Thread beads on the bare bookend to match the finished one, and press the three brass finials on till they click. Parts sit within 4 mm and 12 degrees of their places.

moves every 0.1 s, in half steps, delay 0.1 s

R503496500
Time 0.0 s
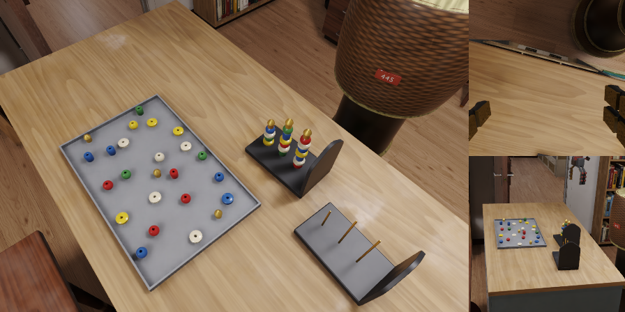C556 R496602472500600500583500445132e567457454

R503502500
R504514501e496520502
R504530501e497536500
R504546501e496550502
R503552500e490552502
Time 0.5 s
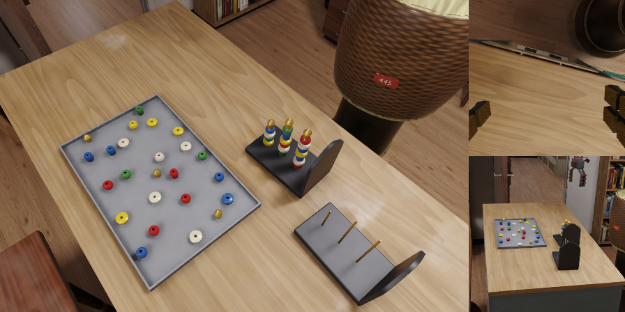C556 R497606472500600500583500445132e567461454

R503550500e490550502
R503540500e496546502
R503538503e499544502
R504538501e497544500
R504540501e496544502
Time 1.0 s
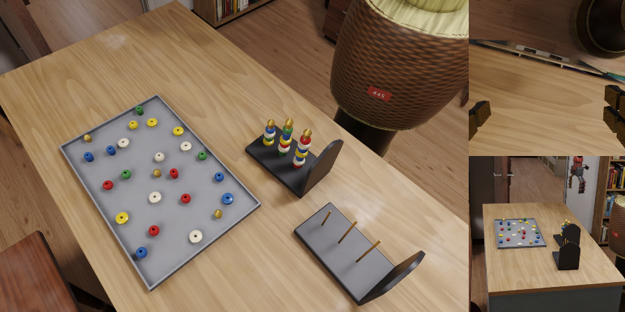C556 R496619472500600500583500445132e566472454

R503538500e497544500
R503530500e501542498
R502516501e504528498
hold
hold
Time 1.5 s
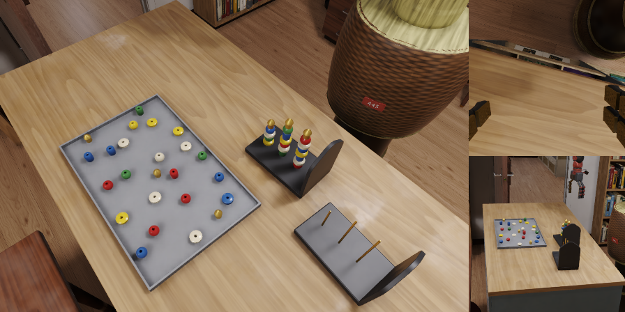C556 R496627472500600500583500445132e567482454

hold
R503498500
hold
B500498500
B500490500
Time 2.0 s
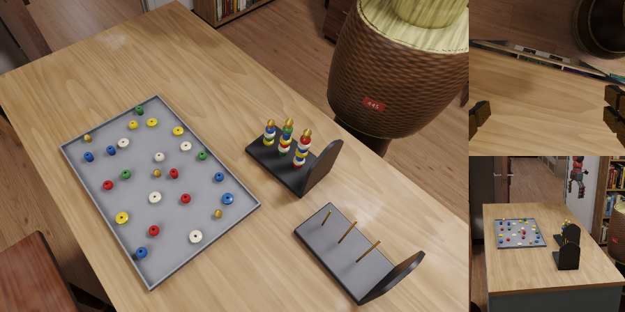C556 R496626472500600500583500445132e567482454

B500478500
B500467500
B500461500
B500462500
B500469500
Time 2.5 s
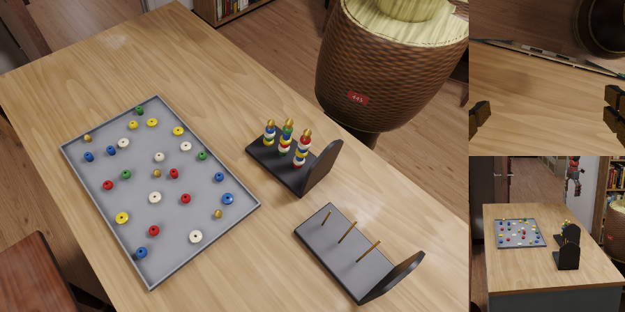C556 R485627480500600500583500445132e557482460

B500481500
R512492495
hold
hold
hold
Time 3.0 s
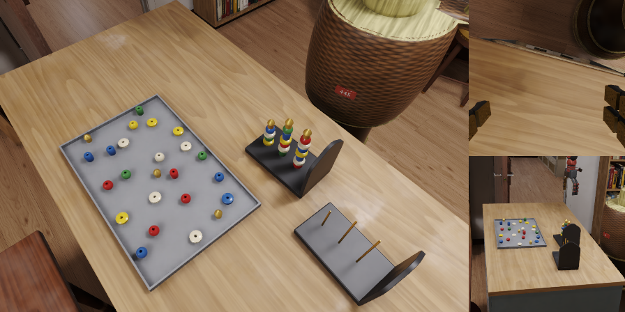C556 R480626483499600500583501445132e551482464

hold
hold
hold
hold
R503496487500500500460
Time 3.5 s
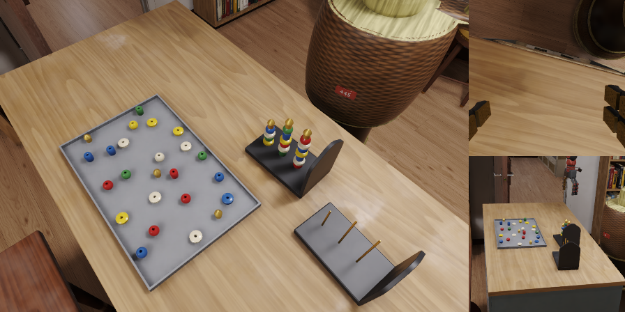C556 R479627483500600500583500445132e550482465

R502500470500498500460
R498502443500492500460
R499502421500486500500
R498502399500480500500
R498504387499474502460
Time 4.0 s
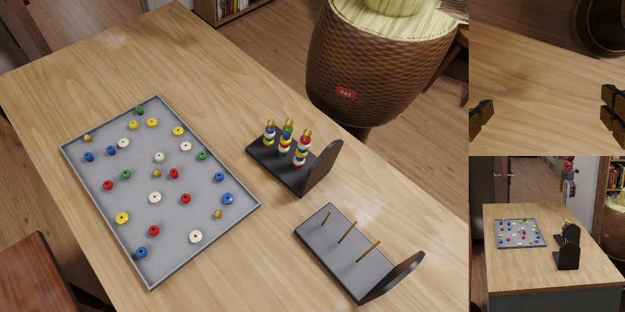C556 R479627470500600501587500450123e550482460

R497504382497472500460
R497504382497470500460
R495504384497468500460
R497504382497468500460
R497504382497468500460
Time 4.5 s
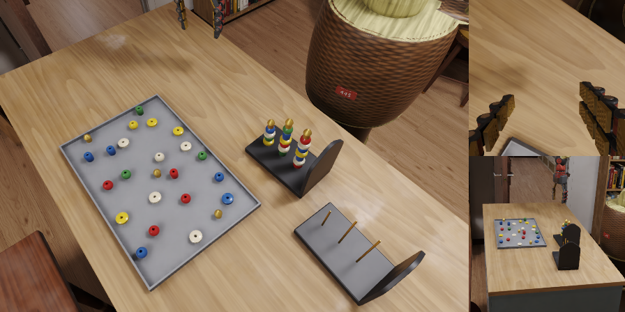C556 R477630440500600501597500474078e548483447

R497504382497466500465
R497504382497464500500
R497504382497466500500
R497504382497466500500
R497504382497464500500
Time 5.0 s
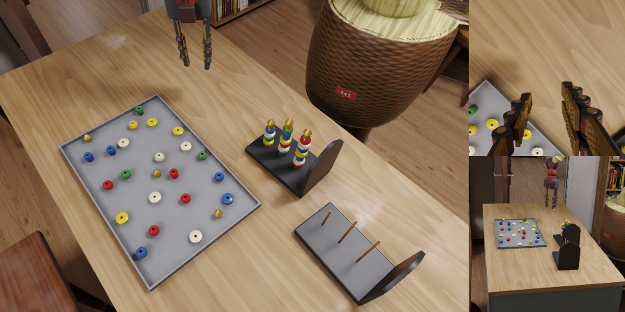C556 R476632410500600501600500503039e545486433

R495504381497464500500
R497504382497466500500
R495504381496468502500
R497504382496468502500
R497504382497468500500
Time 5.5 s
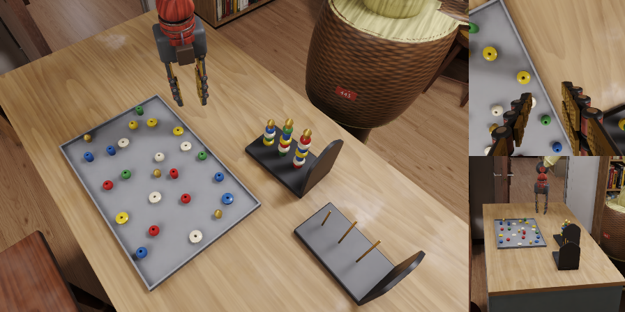C556 R474634380500600500594500533039e542492418

R497504382499470502500
R497504382499472502500
R497504382497474500500
R496506387497478500500
R497512398497482500500
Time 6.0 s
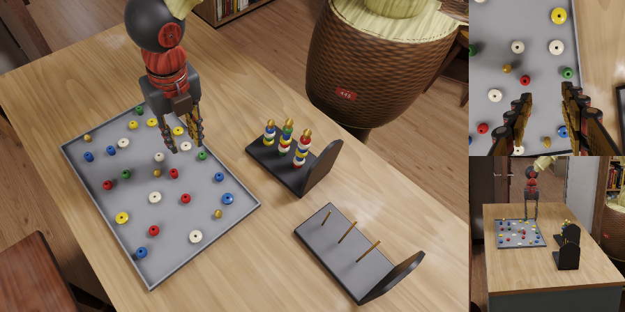C556 R473635349500600501583500555039e539501402

R497520417
R499524439
R501524464
R502520486
R501512498
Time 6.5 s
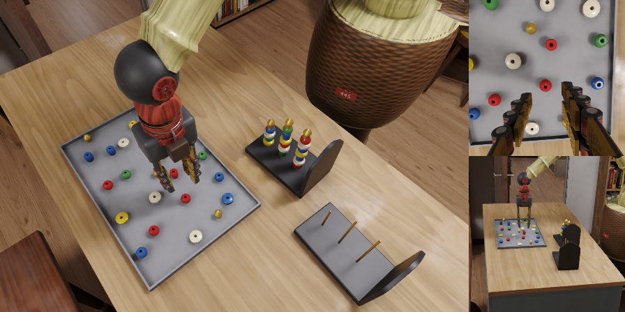C556 R472642332500600500580500560039e537512391

hold
hold
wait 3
R503494503
R503492503
hold
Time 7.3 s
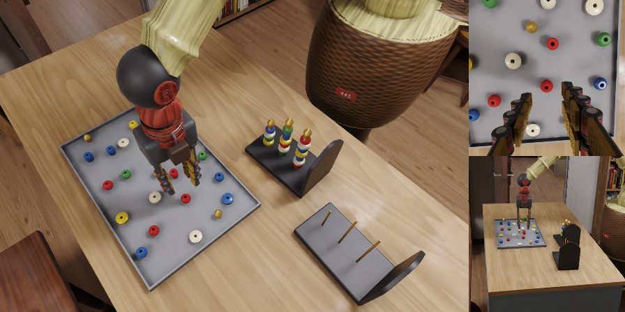C556 R472643332500600500580500560039e536513391

hold
hold
R503508500
R503522500
R504542498
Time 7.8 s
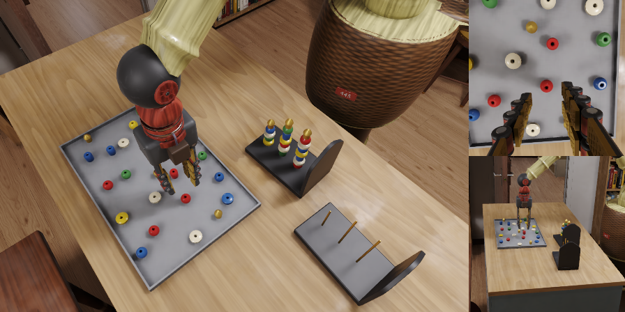C556 R472644332500600499580500560039e536513391

R503552497
R503558500
R502550501500500500479
R503538503
R503524503
